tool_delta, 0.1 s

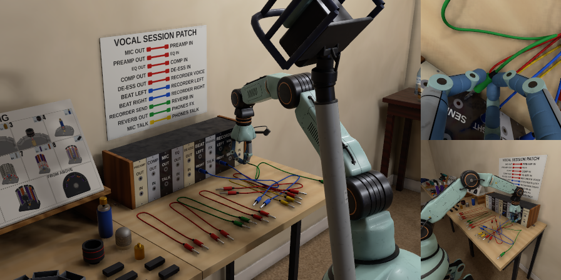R 126 724 1797, 2 100 0, -50 0 -86, 6, tips 0 -15 145, 6 6 144, -5 6 143. Base. Camera 782, 0 33 94, 100 0 0

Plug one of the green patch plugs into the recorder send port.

R497498503500499500501t500520489i481486484m516487486
